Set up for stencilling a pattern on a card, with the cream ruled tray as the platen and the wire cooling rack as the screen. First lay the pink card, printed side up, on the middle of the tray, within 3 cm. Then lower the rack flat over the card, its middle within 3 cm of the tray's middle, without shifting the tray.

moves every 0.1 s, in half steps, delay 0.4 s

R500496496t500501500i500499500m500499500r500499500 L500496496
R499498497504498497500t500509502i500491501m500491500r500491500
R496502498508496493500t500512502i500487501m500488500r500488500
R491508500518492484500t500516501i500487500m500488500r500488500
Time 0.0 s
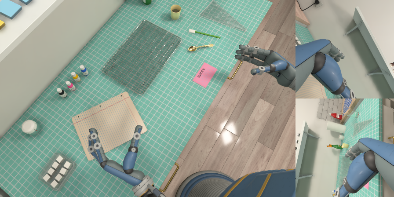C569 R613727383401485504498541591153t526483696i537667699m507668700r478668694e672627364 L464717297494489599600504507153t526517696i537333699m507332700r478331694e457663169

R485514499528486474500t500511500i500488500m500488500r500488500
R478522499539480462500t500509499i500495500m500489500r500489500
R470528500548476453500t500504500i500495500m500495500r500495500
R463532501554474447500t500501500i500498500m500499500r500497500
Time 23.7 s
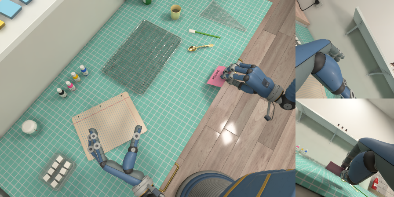C569 R595761381429551548458414529000t527565696i537589699m507588699r478583693e677656372 L463717297494489599600504507153t526517696i537333699m507332700r478331694e457663169

hold
R499496497
hold
R496496495
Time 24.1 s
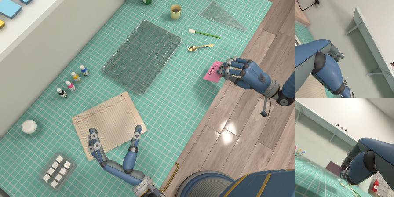C569 R592758384429551549458414528000t527565696i537589699m507588699r478583693e676654372 L464717297494489599600504507153t526517696i537333699m507332700r478331694e457663169

R485494490500496500500
R466494484500492500500
R440492472501486498500
R415492463499482497500
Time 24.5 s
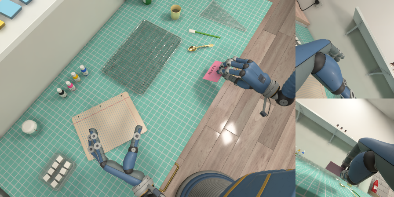C569 R591757384429550549458413528000t527565696i537589699m507588699r478583693e676654372 L464717297494489599600504507153t526517696i537333699m507332700r478331694e457663169

R393488453499478497500
R380488448500474496500
R377488447500472496500
R375488446500472496500
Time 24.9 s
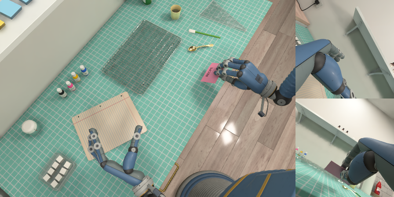C569 R584757381426550545457413526000t527564697i537588699m507588699r478583693e672654372 L464717297493489599600504507153t526517696i537333699m507332700r478331694e457663169

R375488446497472496500
R374486443497472496500
R373486445500472496500e406480497
R373486445500472496500
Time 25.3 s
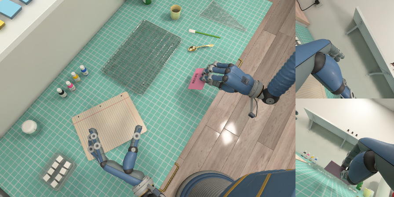C569 R563756372422552535452415519000t527564697i537588699m507588699r478583693e660652374 L463717297493489599600504507153t526517696i537333699m507332700r478331694e457663169

R373486445500472496500
R375488446499472497500
R375490446499472497500t500507498m500496498
R374494447499474497500
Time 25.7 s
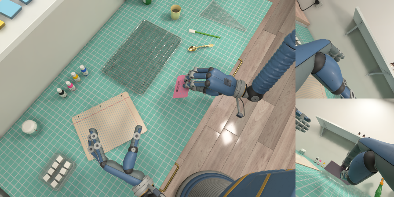C569 R541755363419554521447416511000t527564697i537588699m507588699r478583693e645649374 L464717297493489599600504507153t526517696i537333699m507332700r478331694e457663169

R374496447500474496500
R376498448502474496500
R378500447502474496500
R378502447501476498500
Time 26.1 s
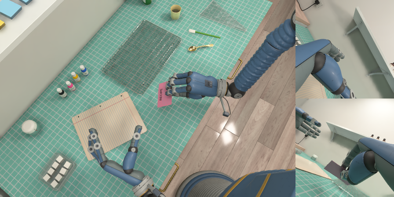C569 R518754353417556507444417503000t527564697i537588699m507587699r478583693e627647371 L463717297493489599600504507153t526517696i537333699m507332700r478331694e457663169

R377502447499476497500
R376502448500476496500
R376502448502476496500
R376502448502478496500
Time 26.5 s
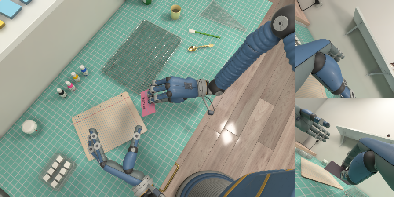C569 R496755344418558493443418493000t527564697i537588699m507587699r478583693e610647365 L463717297493489599600504507153t526517696i537333699m507332700r478331694e457663169

R376502448501478498500
R377502449501478498500
R379502450502478496500
R391506454503482495500
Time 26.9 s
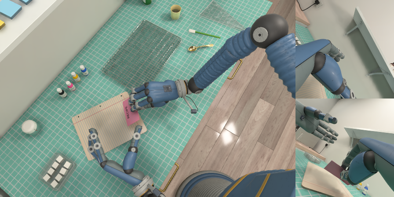C569 R474756335422559480443420484000t527564697i537588699m507587699r478583693e593650357 L463717297493489599600504507153t526517696i537333699m507332700r478331694e457663169

R409510462505486491500
R439518474508490486500e448532453
R471524486511496481500
R496526500514500478500
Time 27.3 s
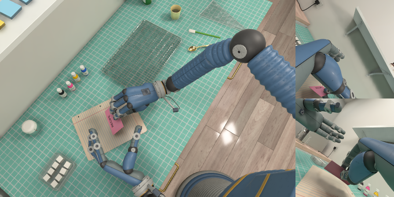C569 R450758325429562467444421475000t527564697i537588699m507587699r478583693e577657347 L463717297493489599600504507153t526517696i537333699m507332700r478331694e457663169

R512522507514502478500
R516516509512502482500
R515512506510502485500
R510506503
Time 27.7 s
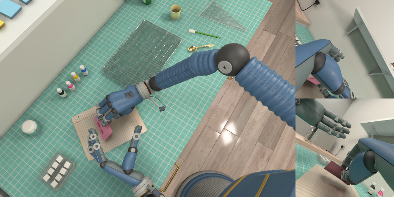C569 R443764322438571466437429468000t527564697i537588699m507587699r478583693e570658340 L463717297493489599600504507153t526517696i537333699m507332700r478331694e457663169

R506502501503500495500
hold
hold
hold
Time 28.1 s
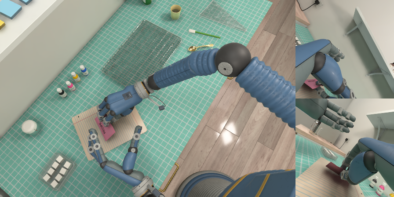C569 R445767323444578471431437464000t527564697i537588699m507587699r478583693e569653338 L463717297493489599600504507153t526517696i537333699m507332700r478331694e457663169

hold
R503496499
hold
R504496500
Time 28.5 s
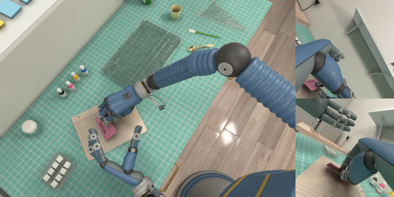C569 R445767323446579471430439464000t527564697i537588699m507587699r478583693e568653337 L463717297494489599600504507153t526517696i537333699m507332700r478331694e457663169

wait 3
R506498501t500506498 Lt500497501i500503501m500503500r500503500
R508498502t500502499i500498499m500499499 Lt500489502i500511501m500512500r500512500
R511498504t500499500i500501500m500501500r500501500 Lt500489501i500511501m500512500r500512500
R513496505t500498500i500502500m500502500r500502500 Lt500488500i500511500m500512500r500512500
R515494506t500497500i500504500m500503500r500504500 Lt500490500i500511500m500512500r500512500
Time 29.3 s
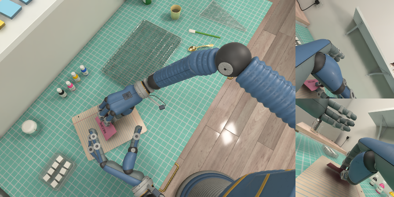C569 R446767323446579471430439464000t527564697i537588699m507587699r478583693e569653338 L463717297494489599600504507153t526517697i537334699m507333700r478332694e457663169

R517492507t500496500i500504500m500504500r500505500 Lt500488500i500511500m500512500r500512500
R522486510t500488501i500512501m500512501r500515500 L502498505496500503500t500487500i500511500m500512500r500512500
R529476514t500480501i500518501m500519501r500522501 L497500514493498505500t500489500i500511500m500512500r500512500
R538458523 L492502527487498511500t500501500i500499500m500501500r500505500
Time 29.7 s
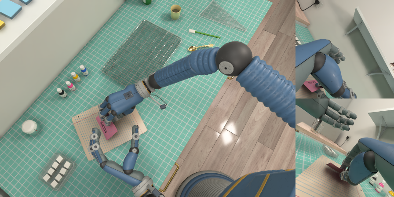C569 R447767324446579472430439464003t527561697i537590698m507589698r478585693e569652338 L463717297494489599600504507125t527501698i537350700m507349700r478349694e457663169

R545444531501502498500m500509500r500512500 L488504543481496515500t500495500i500502500m500501500r500505500
R549432547500506496500i500503500r500505500 L482508558473496520500t500498500i500503500m500504500r500503500
R553430565499512490500t500498500 L480510571466496525500t500496500i500504500m500505500
R559436589498516487500e544442515 L477514576461494526500t500496500i500504500m500504500
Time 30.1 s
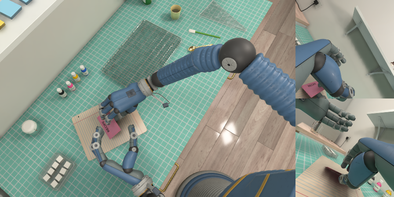C569 R452763327445579472430438464042t527541698i537609699m507609699r478608694e572648340 L462718300493494600599508507103t527490698i537360700m507361700r478363694e458662171

R563448610498522483500e545450518 L475514580460494528500i500501500m500501500
R568460626497524480500e545460518 L475516580459494525500t500488500i500506500m500503500
R572470632497526480500 L475516580458496527500t500499500i500501500m500501500
R572476635497528480500 L475518580456496526500t500493500i500505500m500503500
